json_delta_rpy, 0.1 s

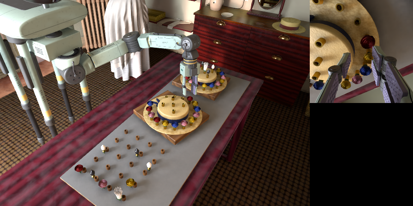R 760 283 948, 14 -10 -98, 59 81 0, 38. Base. Camera 1152 -604 1639, -44 64 -63, 82 57 1

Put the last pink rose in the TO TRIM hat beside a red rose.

{"arm": {"position": {"x": -1.6, "y": -21.2, "z": 3.5}}}
